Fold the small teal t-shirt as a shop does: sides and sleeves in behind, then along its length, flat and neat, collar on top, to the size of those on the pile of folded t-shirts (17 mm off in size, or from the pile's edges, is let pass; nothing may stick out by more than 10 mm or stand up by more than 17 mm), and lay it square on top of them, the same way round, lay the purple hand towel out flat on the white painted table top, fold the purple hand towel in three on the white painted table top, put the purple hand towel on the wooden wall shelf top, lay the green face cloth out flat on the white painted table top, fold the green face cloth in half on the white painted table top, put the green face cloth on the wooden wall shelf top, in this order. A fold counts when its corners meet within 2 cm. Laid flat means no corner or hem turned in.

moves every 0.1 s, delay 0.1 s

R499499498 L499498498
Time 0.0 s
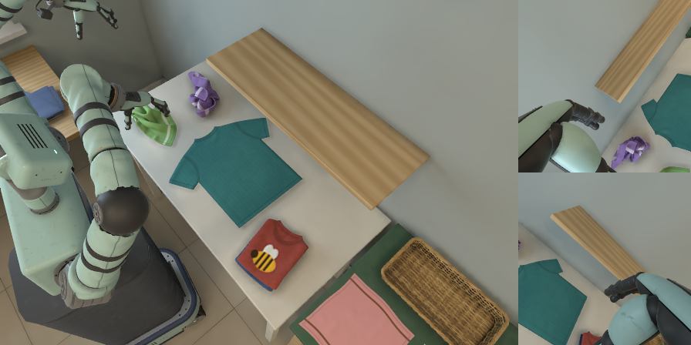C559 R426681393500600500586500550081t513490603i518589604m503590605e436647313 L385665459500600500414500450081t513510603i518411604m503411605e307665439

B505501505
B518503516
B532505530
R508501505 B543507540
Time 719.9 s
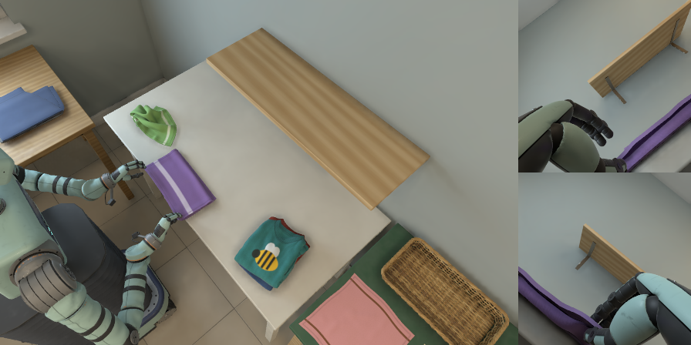C559 R422812384554549568539413532003t513523604i517538604m503538606e396794275 L380811433577549541462587468029t513481604i518440605m504440605e265796417

R500499499499500500500
Rt500507499i500499500m500501499
Rt500502500i501510502m500511501
Rt500497500i501521503m500520500
R499499499t500494500i500520500
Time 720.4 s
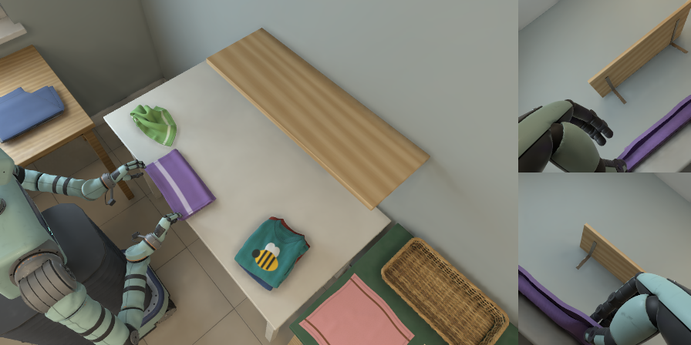C559 R422812384554550568539414532007t513524604i518542606m503544606e396794275 L380811433577549541462587468029t513481604i518440605m504440605e265796417

R498499498m500513499
Ri500508498
R498498498i500504499
R497499498
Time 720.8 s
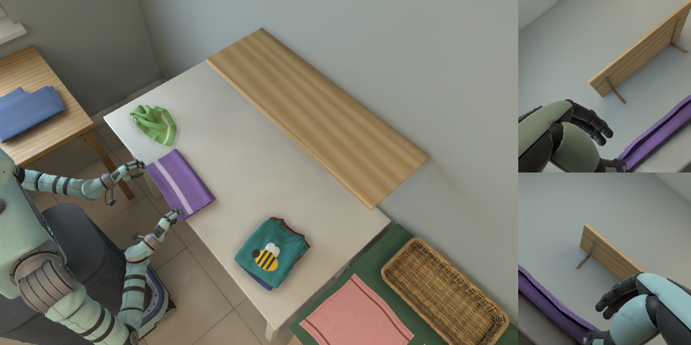C559 R422812384554550568539414532029t513518604i518560606m503560605e396794274 L380811433577549541462587468029t513481604i518440605m504440605e265796417

R497499498
R496499497
R496500497
R497500497
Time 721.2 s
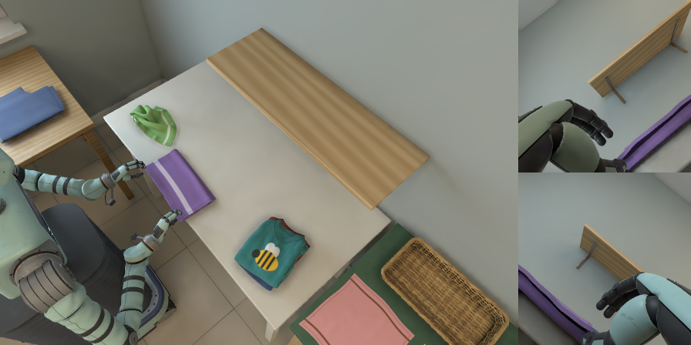C559 R421812383554550568539414532030t513518604i518561605m503560605e395794273 L380811433577549541462587468029t513481604i518440605m504440605e265796417

R498499498
hold
R499498499
hold
R499499499
hold
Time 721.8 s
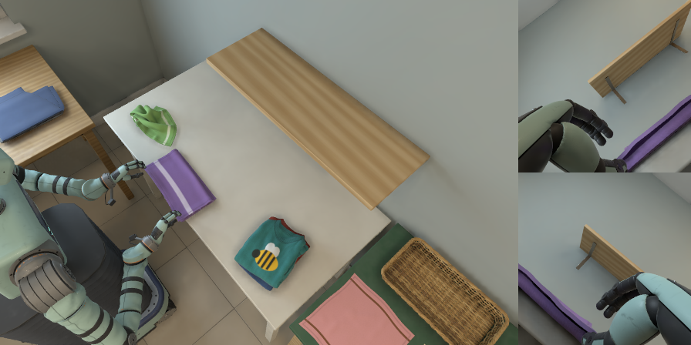C559 R420813382554550568539414532030t513518604i518561605m503560605e395794273 L380811433577549541462587468029t513481604i518440605m504440605e265796417

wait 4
R499498499
hold
hold
R500501499 L499503500
R500505499 L499507502
R500508499501501499500 L500509503
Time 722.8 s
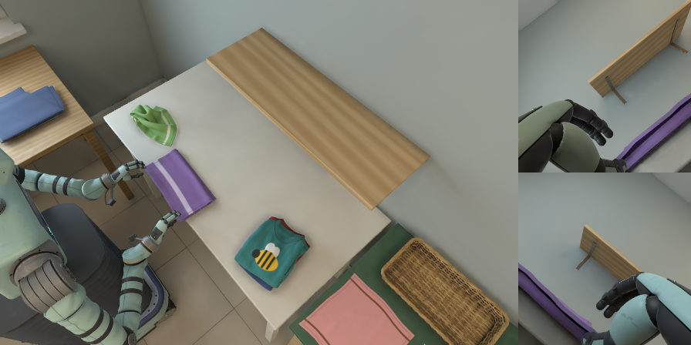C559 R420813382554550568539414532030t513518604i518561605m503561605e395794273 L380813434577549541462587468029t513481604i518440605m504440605e265796417

R501510499 L502511503
R502508501500500500500 L504509504
R502505502 L504505504
R501502501 L502501502
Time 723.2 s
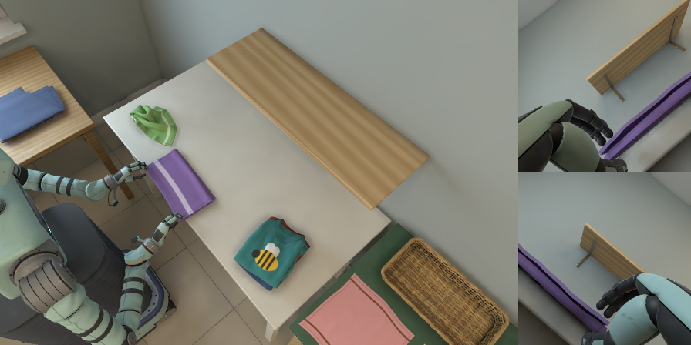C559 R421818382555549568538413532030t513518604i518561605m503561605e394795274 L381817436577549541462587468029t513481604i518440605m504440605e268796418

hold
R500499499 L500499499
hold
hold
Rt500504500i500497500m500497500 Lt500497500i500502500m500502500
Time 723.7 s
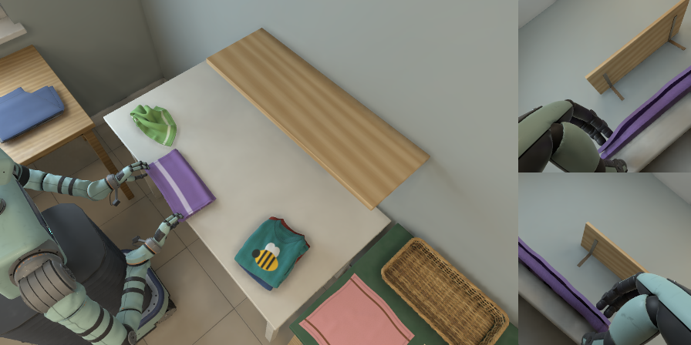C559 R421818382555549567538413532030t513518604i518561605m503560605e394795275 L382818436577549541462587468029t513481604i518440605m504440605e268796418

Rt500506500i500495500m500495500 L499498499500499501500t500495500i500505500m500505500
R500497499i500495500 L499497499t500495500
R499496499t500505500i500494500m500495500 L499496499500500500500t500496500i500505500m500505500
R499496499t500504500i500494500m500495500 L499495499t500496500i500505500m500505500
